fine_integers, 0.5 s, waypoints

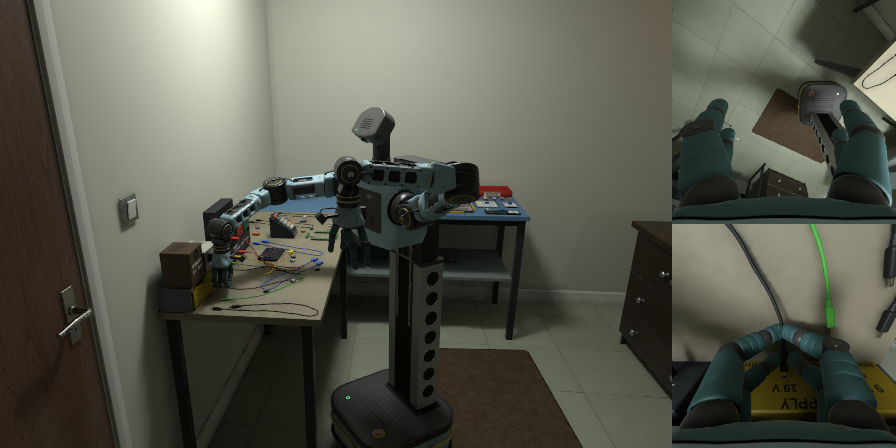R 596 -250 837, 4 -3 -100, 57 82 0, 0, tips 19 -6 129, 19 3 129, -19 10 130, -19 -10 130. L 410 368 1136, 0 0 -100, -1 -100 0, 112, tips 19 66 131, 19 -66 131, -19 -66 131, -19 66 131. Base. Camera 977 1369 1600, -44 -84 -31, -88 47 -1
59566,-24977,83748,9165,29595,-222,0,1898,-560,12876,1857,330,12855,-1857,979,13015,-1857,-1013,13010,40989,36824,113589,-31393,143,-29,11170,1858,6608,13105,1857,-6614,13101,-1857,-6614,13101,-1857,6610,13103,0,0,0

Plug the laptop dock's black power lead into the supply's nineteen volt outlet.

60454,-25623,83683,9124,29497,-196,0,1868,2298,10771,1857,-3477,9176,-1857,-3334,9240,-1857,3292,9241,40971,36813,113591,-31400,140,-24,11170,1858,6608,13105,1857,-6614,13101,-1857,-6614,13101,-1857,6610,13103,9,-5,2
